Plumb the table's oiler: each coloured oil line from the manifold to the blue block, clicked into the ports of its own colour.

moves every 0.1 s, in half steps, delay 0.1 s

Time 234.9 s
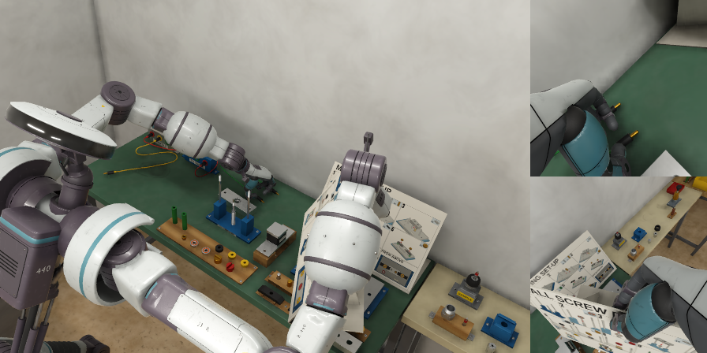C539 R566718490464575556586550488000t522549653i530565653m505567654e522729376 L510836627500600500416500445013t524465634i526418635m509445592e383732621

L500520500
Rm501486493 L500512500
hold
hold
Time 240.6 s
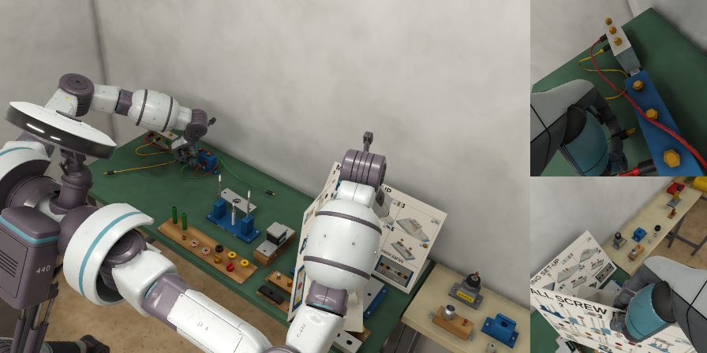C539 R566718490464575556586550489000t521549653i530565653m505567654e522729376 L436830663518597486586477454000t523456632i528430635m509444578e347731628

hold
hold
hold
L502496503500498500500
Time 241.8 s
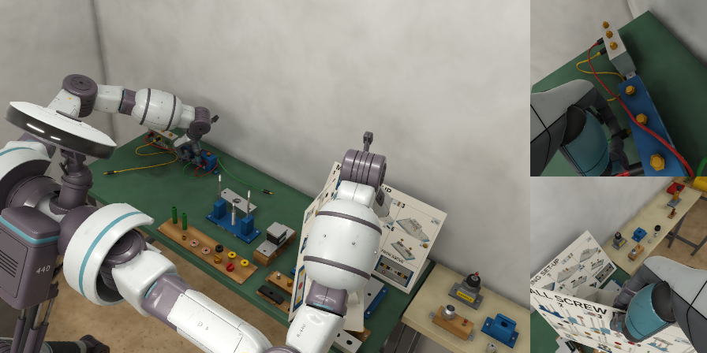C539 R566718490464575556586550489000t521549653i530565653m506567654e522729376 L438829665518597486586477455000t524456632i528430635m509444578e350731628

L506500508
hold
hold
L501498502e500494500
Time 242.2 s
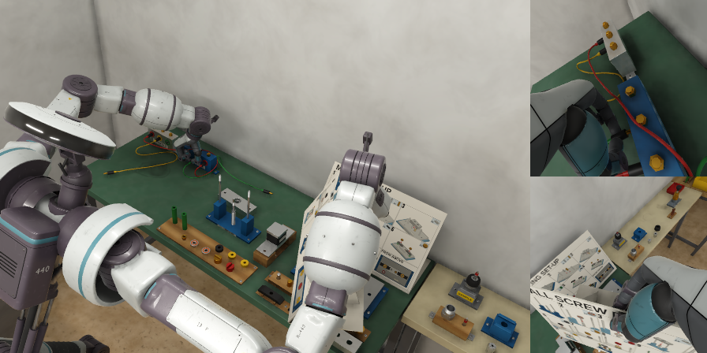C539 R565718490464575556586550489000t521549653i530565653m506567654e522729376 L439829666518597487586477455000t524456632i528430635m509444578e350732628

L496498498e496492501
R501500502 L494500494e493492500
L492500491
L493500490i504520486
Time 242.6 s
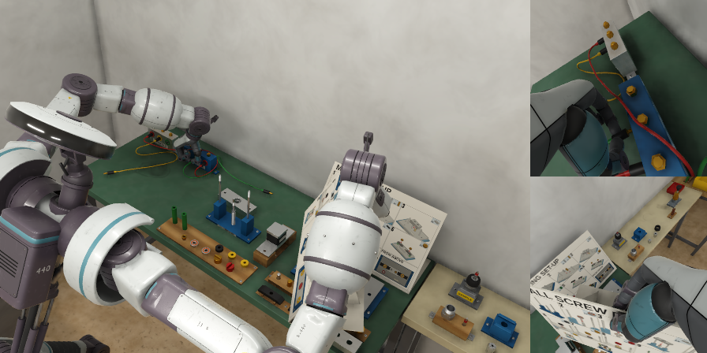C539 R566718490464575556586550488000t521549653i530565653m506567654e522730376 L438829665519597487586477455000t525456632i528430635m509444578e349730628

hold
hold
hold
L502496503502510499500
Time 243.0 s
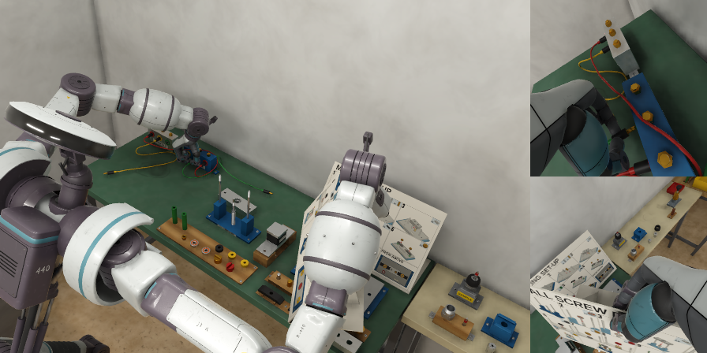C539 R565718490464575556586550489000t521549653i530565653m506567654e522729376 L437829664519597487586477454000t525456632i527430635m509444578e348730628

L502492503503520498500
L502494503503516498500
L502498503
L504500507
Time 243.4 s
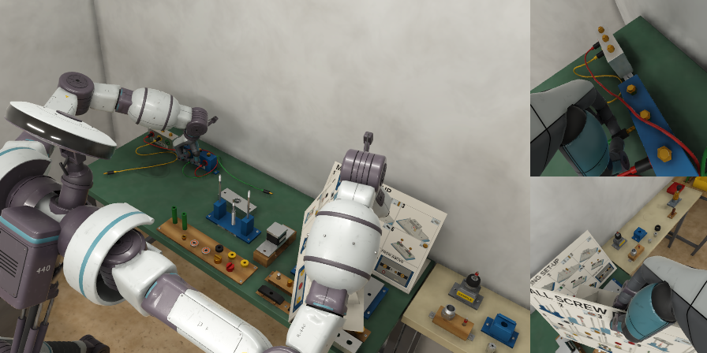C539 R566718490464575556586550489000t521549653i530565653m506567654e522729376 L438828664518597486581477447000t525456632i527430635m509444578e347729628

L506500508
L507502507
L508500509
hold
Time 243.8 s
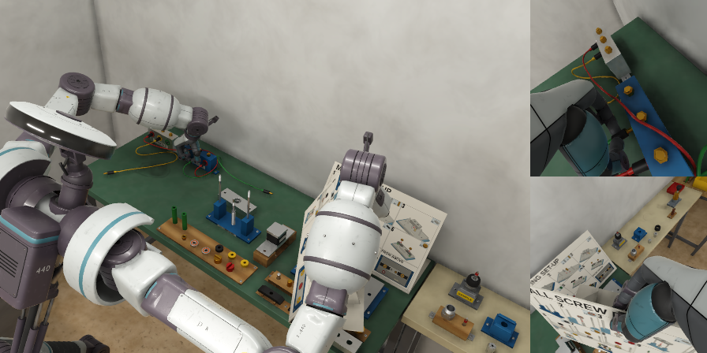C539 R566718490464575556586550489000t521549653i530565653m506567654e522729376 L438829665518597486581477446000t525456632i527430635m509444578e348730628

hold
hold
L502500503
L498498497
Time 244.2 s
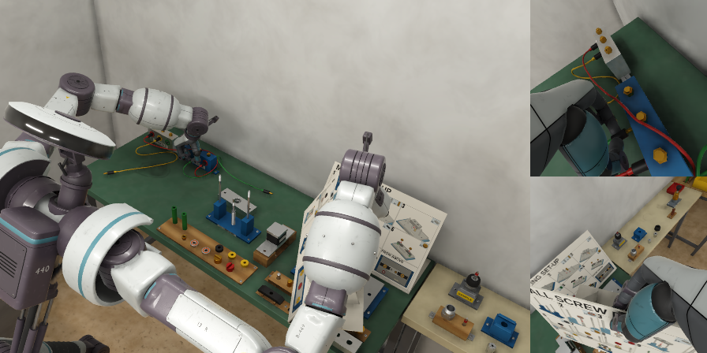C539 R565718490464575556586550489000t521549653i530565653m506567654e522729376 L438829665518597487581477446000t524456632i527430635m509444578e348730628

L496500493
L493500490
L494500492
hold
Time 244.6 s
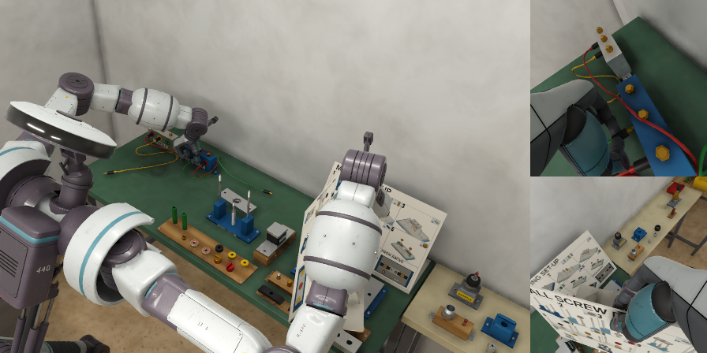C539 R566718490464575556586550488000t521549653i530565653m506567654e522729376 L438829664518597487581477446000t525456632i527430635m509444578e347730629

hold
hold
L498506501e507494500
L499510503499500503500e509498499
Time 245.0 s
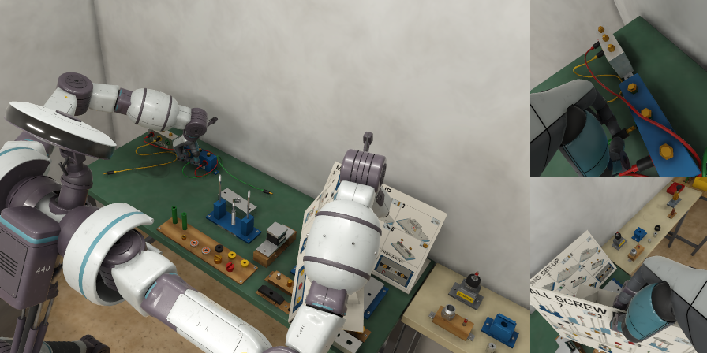C539 R566718490464575556586550489000t521549653i530565653m506567654e522729376 L437829664518597487581477446000t525456632i527430635m509444578e346730629

L501508504
L502506503
L503500505
L504500507
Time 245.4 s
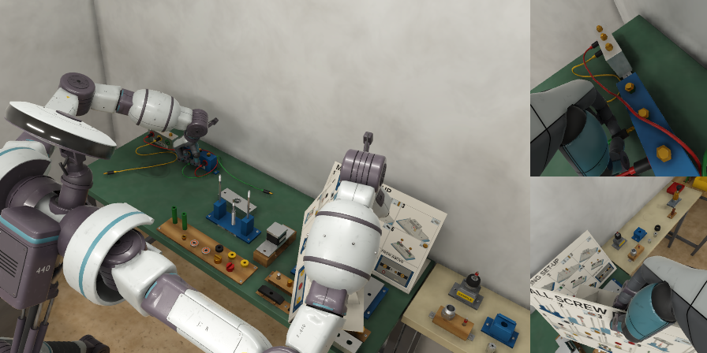C539 R566718490464575556586550488000t521549653i530565653m506567654e522729376 L438830665517598486582478446000t525456632i527430635m509444578e348730628

Rt505542477i499474486m501485492 L506498508
L506500508
L506498508
hold
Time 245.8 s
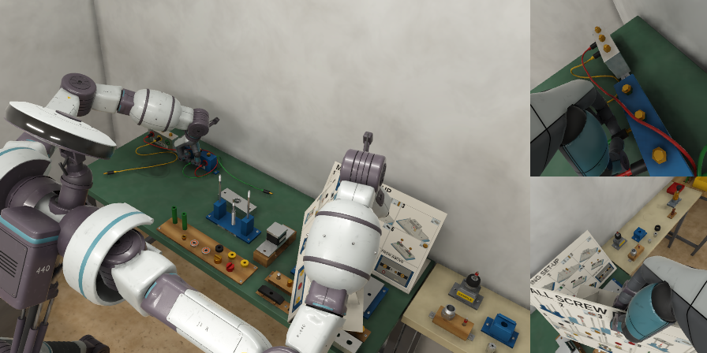C539 R565718490464575556586550489000t521549653i529565653m505567654e522729376 L438830665517598486582478446000t525456632i527430635m509444578e349730628

L504500507t506480491i505521485
hold
L503500505
L501500502
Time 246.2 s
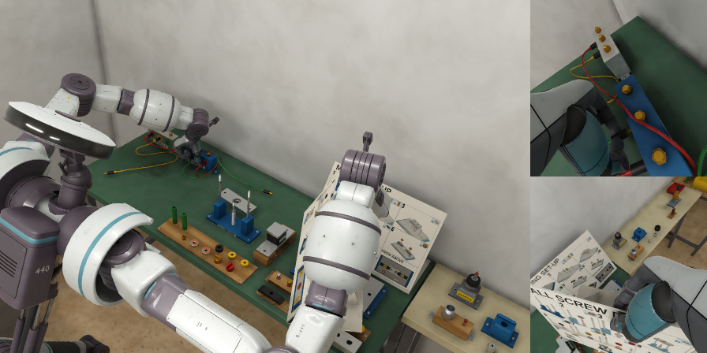C539 R565718490464575556586550489000t521549653i529565653m505566654e522729376 L438830666517598486582478446000t525456632i527430635m509444578e349730628

L498500497
L493500493
L490500490500500500500
L492498491
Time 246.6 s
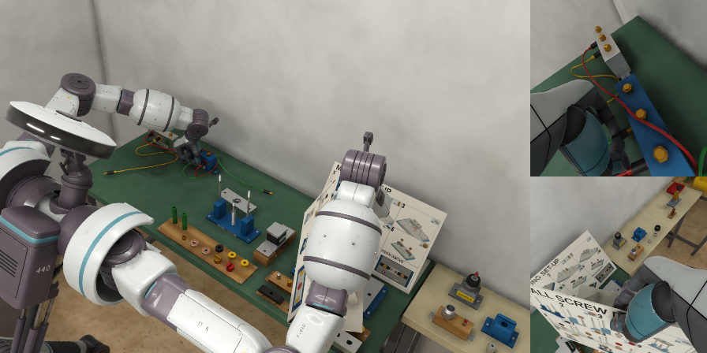C539 R566718490464575556586550488000t521549653i529565653m505567654e522729376 L438830665517598486581478446000t526457633i527430635m509444578e348730628

hold
hold
hold
L503498501500504500500
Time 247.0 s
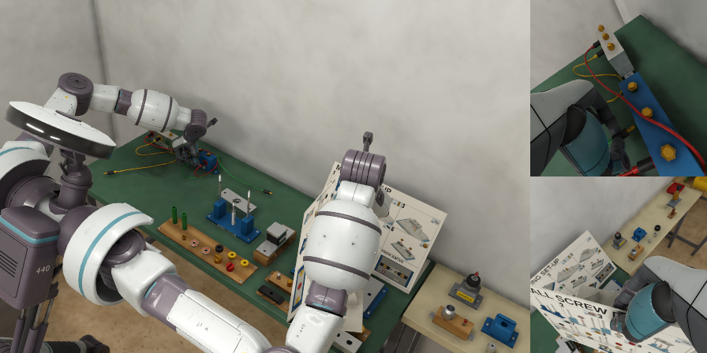C539 R565718490464575556586550489000t521549653i529565653m505566654e522729376 L437830664517598487581478446000t526457633i527430634m509444578e347730628

L506494501501508497500
L507494503
L503498505
L503500505
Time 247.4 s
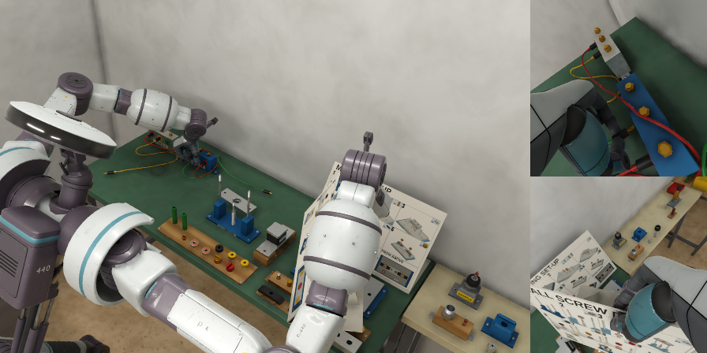C539 R566718490464575556586550489000t521549653i529565653m505567654e522729376 L438829664518597486579477443000t526457633i527430634m509444578e346730628

L504500507
L507500507
L508500509e512498499
Le509492499
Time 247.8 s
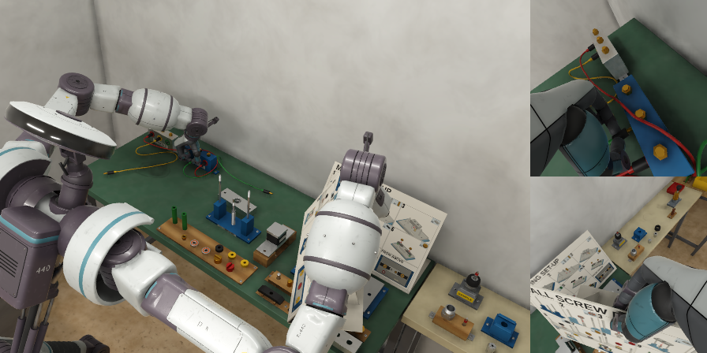C539 R566718490464575556586550489000t521549653i529565653m505567654e522729376 L439829665518597486579477444000t526457633i527430634m509444578e347730628

Lt503480490
hold
hold
hold
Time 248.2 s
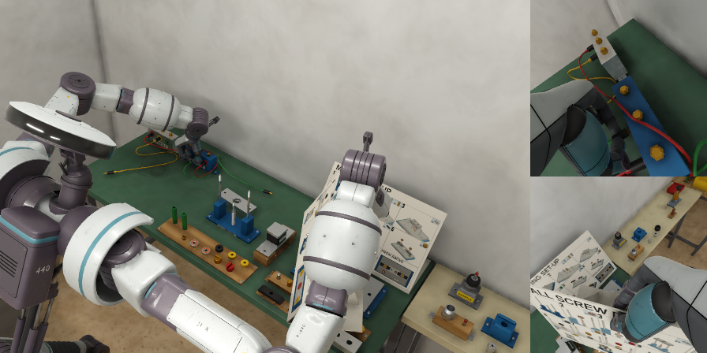C539 R565718490464575556586550489000t521549653i529565653m505567654e522729376 L439829666518597486579477444000t526457633i527430634m509444578e348729628

L506500508t504478489i505523484
L511502512t504476487i506524482
L516502516
L520502518
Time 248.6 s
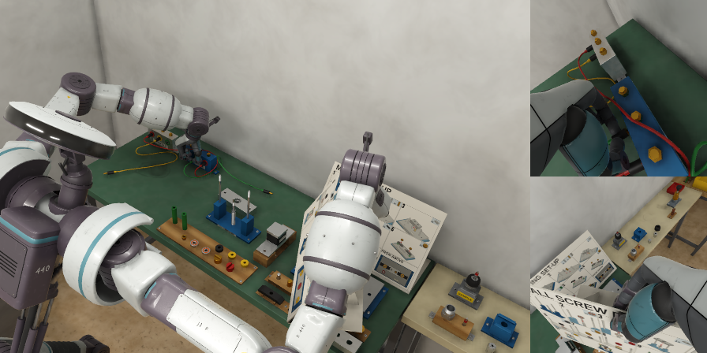C539 R565718490464575556586550489000t521549653i529565653m505567654e522729376 L440829667518597486579477444000t525456633i527430635m509444578e349730628

L523500520t504474485i506525484
L522500519
L519498514
L518500512t506474484i506527482
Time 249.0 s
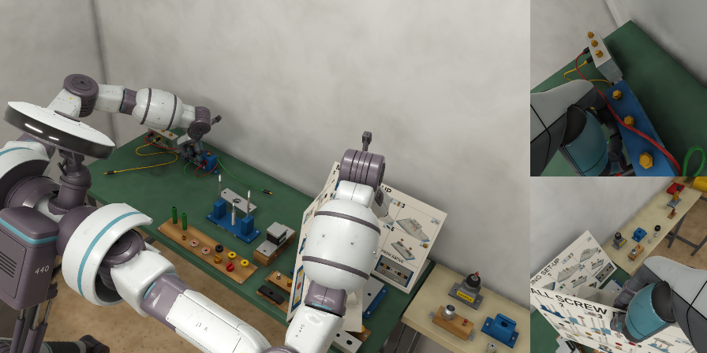C539 R565717490464575556586550489000t521549653i529565653m505566654e522729376 L441830669518597486580477444000t522455632i527429635m509444578e351731628

hold
hold
L507500503500504500500t508474484i506527482
L499500496t506482490i504519488m500501503
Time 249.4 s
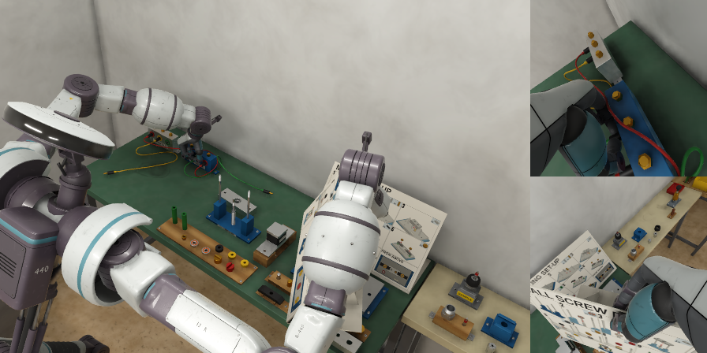C539 R565717489464575556586550489000t521549653i529565653m505567654e522729376 L441830669518597487580477445000t520455632i527429636m509444578e352731628

L499500496t504498497i501502496m500502509
Lt503509500i499490499m500501508
Lt502511501i498489500m500501510
L502498499t501511502i498489501m500500507
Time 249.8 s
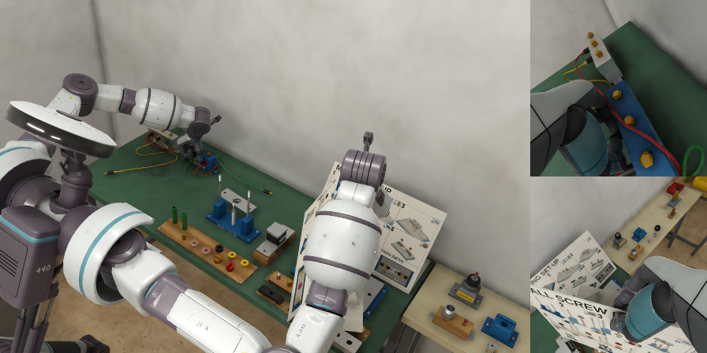C539 R566718490464575556586550488000t521549653i529565653m505567654e522729376 L441830669518597487579477443000t523457631i527426634m509446586e350730628

L498488497t500504501i499493501
L498472494
L509450482501506502500t500499500i500501500e499466498
L524436464502518503500i500503500e505456497
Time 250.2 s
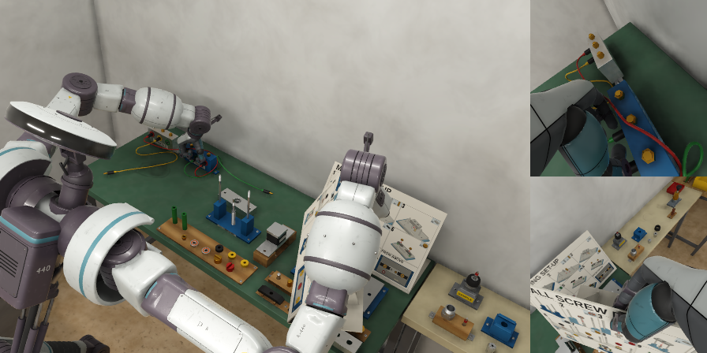C539 R566718490464575556586550488000t521549653i529565653m505567654e522729376 L441827668518597486579477443015t524466633i525415635m509446593e350729628

L553438447505540504500e525456495
L578452437507560507500e540464492
L599466433510572508500i500501500e558472490
L609478436512574507500e563474486
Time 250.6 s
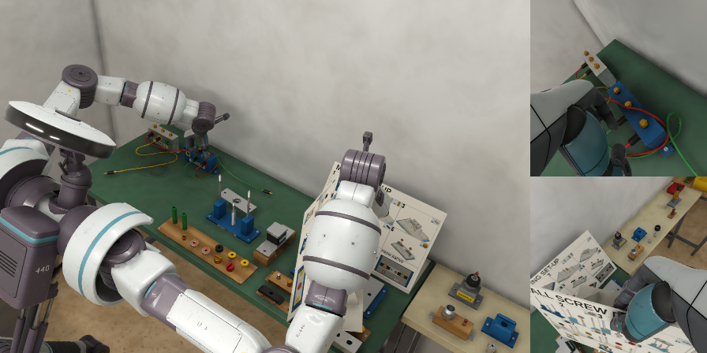C539 R565718490464575556586550489000t521549653i529565653m505567654e522729376 L451815659512598486562482424013t524465633i526418635m509446593e354721627

L613488443511572505500e566480484
L617490448511570502500e568488483
L617500452510564500500e565500482
L621502457511560498500e569506480
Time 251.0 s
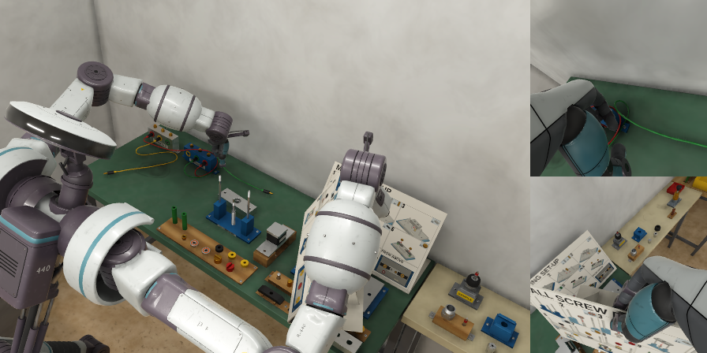C539 R566718490464575555586550488000t521549653i529565653m505567654e522729376 L473812647500600490517490402013t524465633i526418635m509446593e368717624

L622508463509556496500e568510478
L620518467508552494500e568524478
L610526476507542496500e562530477
L594526485505532494500e558530478
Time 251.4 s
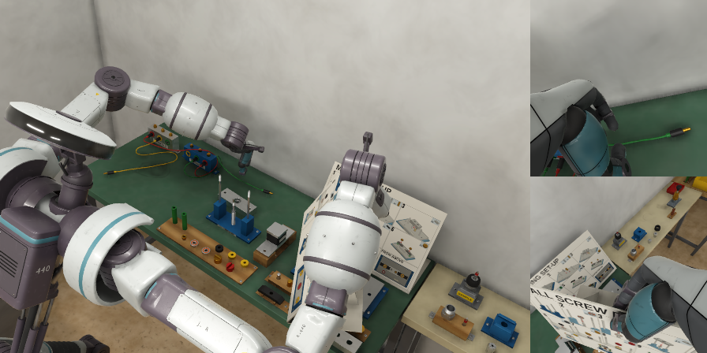C539 R566718490464575555586550488000t521549653i529565653m505567654e522730376 L498814639498600497476497403013t524465633i526418635m509446593e383719620

L560528493504518495500
L532530498
L512516504
hold
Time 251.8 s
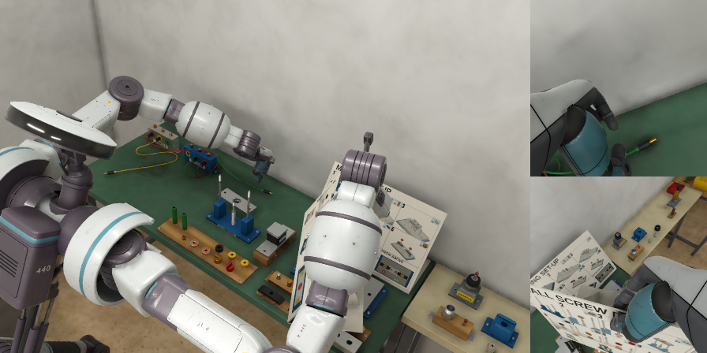C539 R566718490464575555586550488000t521549653i529565653m505566654e522729376 L512819637499600500461500408013t524465633i526418635m509446593e393724616

L498500501499500498500
hold
hold
L503512501
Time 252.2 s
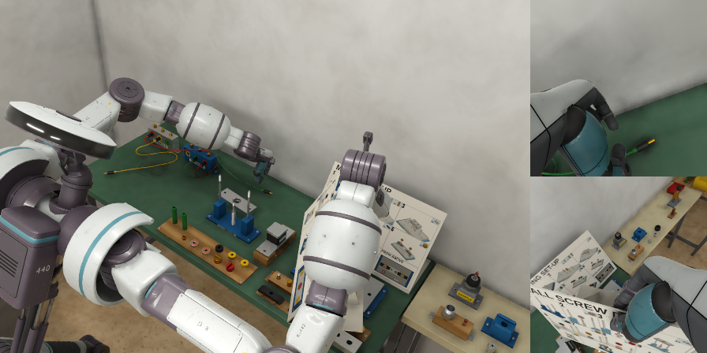C539 R566718490464575556586550489000t521549653i529565653m505566654e522729376 L513820637500600500461500408013t524465633i526418635m509446593e393725616

Rt504542477 L506524501
L509542499
L511550498502500499500e516526492
L509558496e518530490
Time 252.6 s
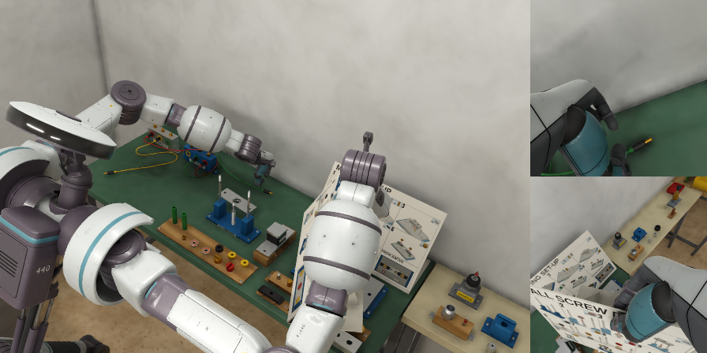C539 R566718490464575556586550488000t521549653i529565653m505567654e522729376 L514824637500600499461499408013t524465633i526418635m509446593e394729615

L507552500e516530492
L503548498e508532494
L503536501e508522494
L500526500
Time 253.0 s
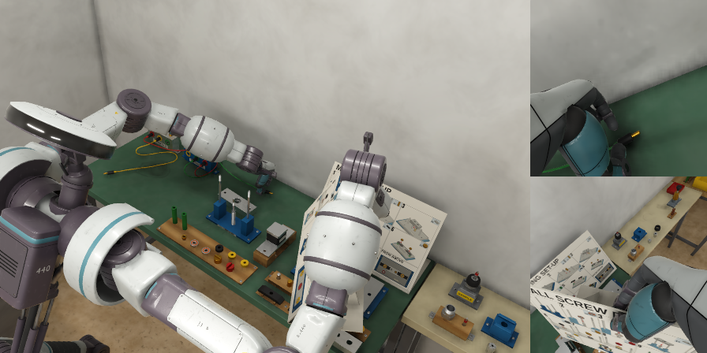C539 R566718490464575556586550488000t521549653i529565653m505567654e522729376 L515836637500600500461500408013t524465633i526418635m509446593e398735613

L500520500
L500512500
L500506500
hold
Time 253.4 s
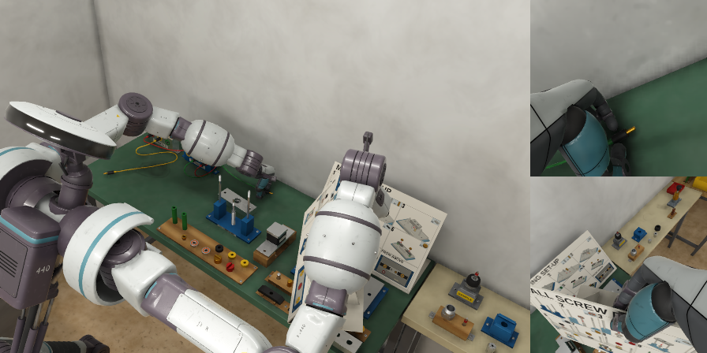C539 R565718490464575556586550489000t521549653i529565653m505567654e522729376 L516839637500600500461500408012t524465633i526419635m509446593e399737613

Li500499501
Lt500499500i500501501
Lt500496500i500504501
L500504500t500496500
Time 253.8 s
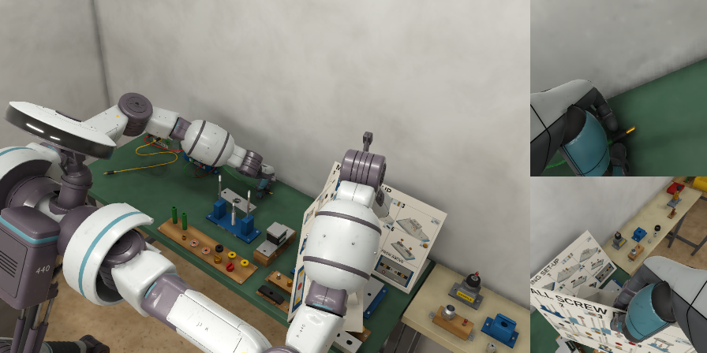C539 R565718490464575556586550489000t521549653i529565653m505567654e522729376 L516839637501600500462501408012t524465633i526419635m509446593e399738613

Lt500496500i500504501
L499504498i500504501
Li501504501
Lt500498500i501504501
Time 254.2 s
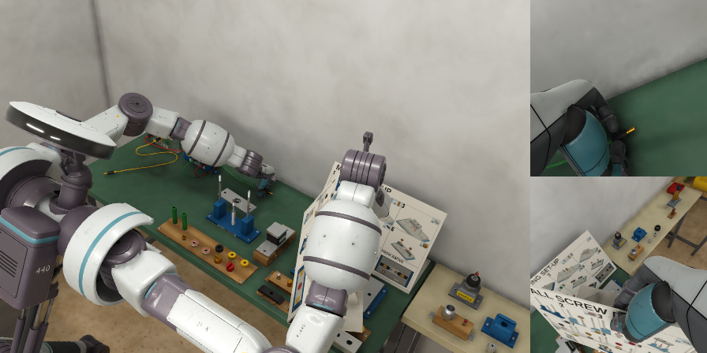C539 R566718490464575556586550489000t521549653i529565653m505567654e522729376 L516839637501600500461501408005t524461633i526424635m509446593e399738613

Lt500497500i501504501
Lt500496500i500504501
Lt500497498i500503498
Lt502488494i502510494m500500497
